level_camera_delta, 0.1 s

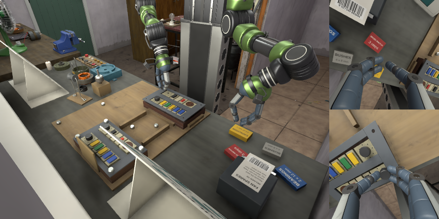R -17 462 826, 0 100 1, -38 -1 92, 14, tips 0 -16 145, 12 15 146, -12 16 146. L 241 429 527, -23 97 -6, -90 -19 39, 5, tips 0 11 145, 12 -10 147, -12 -10 147. Base. Camera 558, -2 59 81, 100 3 0

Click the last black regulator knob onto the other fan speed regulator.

R518500492500500499486t500509497i500492497m500492497 L500500500500500500499t500499501i500500500m500500500 B500500500
